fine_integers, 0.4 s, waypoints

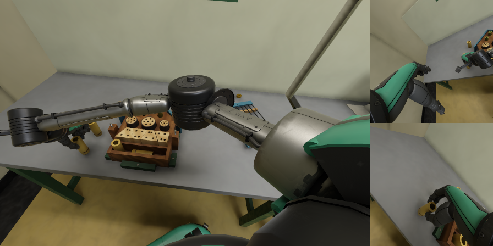R 529 132 76, 2 3 -100, 97 -24 1, 23, tips 15 30 124, 23 68 125, 6 67 125, -10 43 56, -22 42 51. L 410 331 396, 0 0 -100, -99 16 0, 96, tips 15 12 123, 21 -106 124, 4 -106 125, -13 -107 122, -28 -104 102. Base. Head -28 43. Camera 114 -39 504, 58 -34 -74, -46 -88 4
52939,13222,7591,-24642,-19230,-538,2269,1451,2963,12377,2332,6774,12533,560,6692,12454,-999,4300,5588,-2183,4187,5116,40961,33078,39644,-20321,23946,-44,9600,1507,1202,12308,2109,-10567,12423,400,-10620,12530,-1253,-10690,12154,-2813,-10437,10222,0,0,0,-4859,7499

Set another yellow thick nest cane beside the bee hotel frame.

52972,13245,6938,-24704,-19281,-587,757,1581,3971,12094,2232,6071,12376,567,6383,12351,-991,4259,5587,-2141,4168,5132,40960,33084,39641,-20319,23945,-45,9600,1506,1202,12308,2108,-10567,12423,400,-10620,12530,-1254,-10690,12154,-2813,-10437,10222,-1,-10,-1,-4855,7496
